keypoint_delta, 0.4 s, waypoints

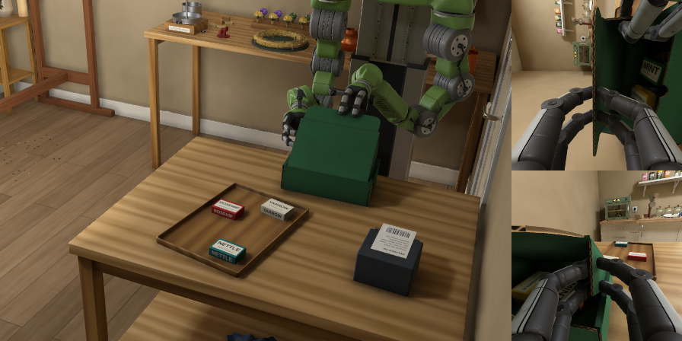R 153 698 1535, -8 8 -99, -100 5 9, 0, tips 18 -7 145, 18 6 145, -18 8 146, -18 -4 146. L 287 630 1555, -35 12 -93, 4 99 11, 0, tips 18 5 145, 18 -7 147, -18 -7 146, -18 6 145. Base. Camera 808, 2 46 89, 100 -5 0

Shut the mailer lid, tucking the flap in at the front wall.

R499499500501499501501499500t501529479i499468480m499464478r500540466 L500537501496461496498461502t500475484i500539471m500538472r500464473 B500500500
